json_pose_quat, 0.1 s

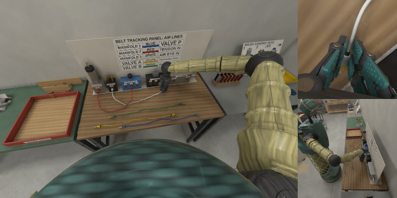R 775 -166 41, 2 0 -100, 85 52 1, 13. Base. Head -3 53. Camera 125 -5 773, 60 -3 -80, -5 -100 0
{"arm": {"position": [0.775, -0.166, 0.041], "rotation": [0.007, 0.489, 0.872, 0.004], "gripper": 0.013}, "base": [0.000, 0.000, 0.000], "head": [-0.049, 0.924]}

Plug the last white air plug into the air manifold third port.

{"arm": {"position": [0.762, -0.133, 0.073], "rotation": [0.003, 0.409, 0.912, 0.001], "gripper": 0.000}}
